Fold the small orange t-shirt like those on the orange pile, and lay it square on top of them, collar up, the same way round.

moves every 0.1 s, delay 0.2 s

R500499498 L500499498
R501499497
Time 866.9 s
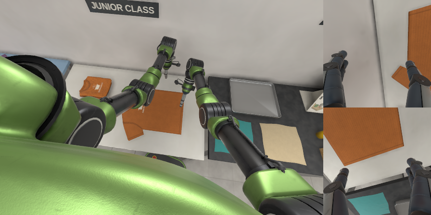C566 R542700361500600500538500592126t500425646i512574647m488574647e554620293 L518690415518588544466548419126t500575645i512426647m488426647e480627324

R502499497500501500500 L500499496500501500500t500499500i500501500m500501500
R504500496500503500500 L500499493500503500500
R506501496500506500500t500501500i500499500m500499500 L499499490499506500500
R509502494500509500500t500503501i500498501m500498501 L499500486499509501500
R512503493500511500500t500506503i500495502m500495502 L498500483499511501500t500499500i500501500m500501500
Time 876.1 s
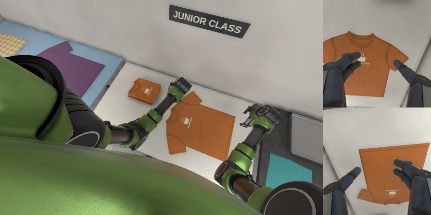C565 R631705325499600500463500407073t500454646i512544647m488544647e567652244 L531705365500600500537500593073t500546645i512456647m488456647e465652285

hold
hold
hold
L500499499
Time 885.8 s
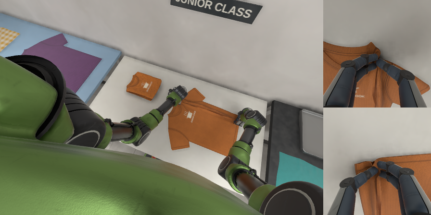C566 R631728323500600500463500407000t500494642i512508644m488508645e570650243 L530728364500600500537500593000t500506641i512494644m488493644e468650284

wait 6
R499500499 L498500499
R499499499 L498499499
R499496498 L498497498
R499493496 L497494497
R498490495 L497490495
R498487493i500482491 L496486494
R497484492 L496484492
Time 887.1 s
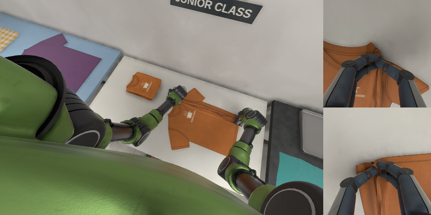C566 R631727321500600500463500407000t500494642i512507644m488507644e570650241 L530728362500600500537500593000t500505641i512494644m488494644e468650283

R496482490m500481490 L495482491
R495480488 L494480488
R494479485 L493479486
R494478483 L492478483
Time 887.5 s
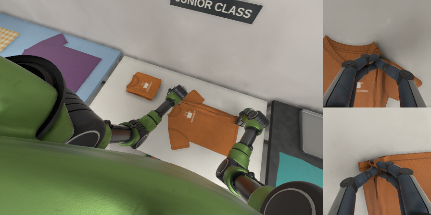C566 R630723319500600500463500407000t500494642i512507644m488507644e568651238 L529723360500600500537500593000t500504641i512495644m488494644e466651280

R493478481 L491479482
R492478480 L491479481m500518491
R491479479 L491480480
R491480479 L491480479
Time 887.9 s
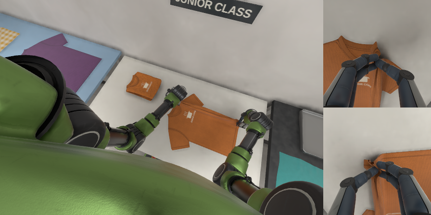C566 R629716314500600500463500407000t500494642i512507644m488507644e564652233 L527716355500600500537500593000t500504641i512495644m488494644e462652275

R491480479 L491480479i500517492
R492480479 L491480479
R492479479 L491480479
R492480480 L491480480t500480488
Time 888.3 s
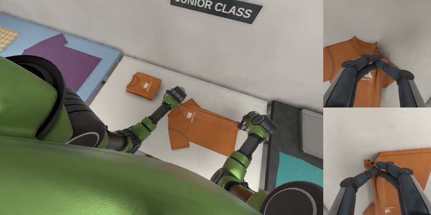C566 R625710309500600500463500407000t500494642i512507644m488507644e559653230 L524710350500600500537500593000t500504641i512495644m488494644e457653271

R492479480 L491479480
R491479480 L491479480
R492479480 L491479480i500517491
R491479480 L491480480
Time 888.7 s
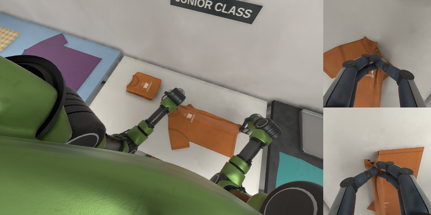C566 R623704303500600500463500407000t500494642i512507644m488507644e555654225 L521704344500600500537500593000t500504641i512495644m488494644e453654267

R492479480 L491480481
R492479480 L491480480
R492480480 L492479481
R492480480 L491479480
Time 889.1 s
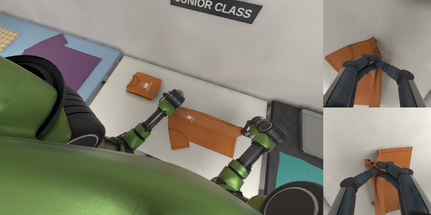C566 R620697297500600500463500407000t500494642i512507644m488507644e552654222 L518697337500600500537500593000t500504641i512495644m488494644e449654263

R492480480 L492479480
R492481481 L492481481
R493482483 L492483483
R494484485 L493485485
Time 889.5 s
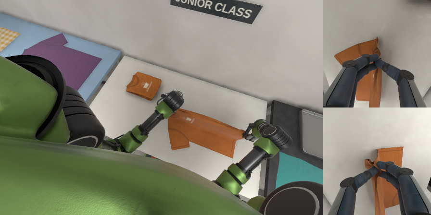C566 R618691291500600500463500407000t500494642i512507644m488507644e548654218 L516691331500600500537500593000t500504641i512495644m488494644e446654260

R495486487 L494487487
R495489489 L495489489
R496492491 L496491492
R497494493 L497493494
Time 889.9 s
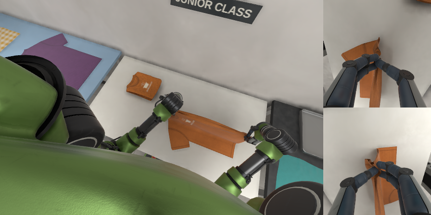C566 R616685286500600500463500407000t500494642i512507644m488507644e546653217 L514686326500600500537500593000t500504641i512495644m488494644e443653258

R498495495 L498496495
hold
L499499498
hold
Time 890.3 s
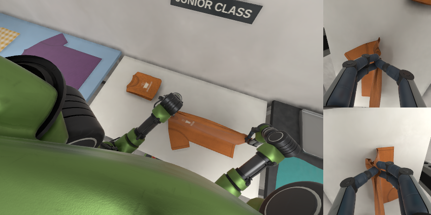C566 R615683284500600500463500407000t500494642i512507644m488507644e544653216 L513683324500600500537500593000t500504641i512495644m488494644e442653257

hold
hold
hold
hold
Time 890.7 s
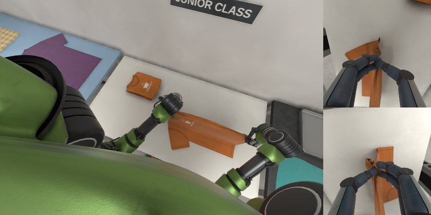C566 R615683283500600500463500407000t500494642i512507644m488507644e544653216 L513683324500600500537500593000t500504641i512495644m488494644e442653257

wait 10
R500500499
R500501500 L499500500
R501502501499500500500 L499502501499500500500
R501503502 L500503502
R501504503498500501500 L501504504498500501500
R502505505498500501500 L501506505498500501500
R502507506497500501500 L502507507497500501500
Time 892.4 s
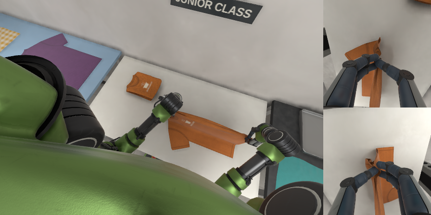C566 R615684284500600499463499407000t500494642i512507644m488507644e545653216 L513684325500600499537501593000t500504641i512495644m488494644e442653258

R503508507497500501500 L502509507497500501500
R503510508496500501500 L503510508496500502500
R504511509496500502500 L503511509496500502500
R504513510495500502500 L503513511495500502500
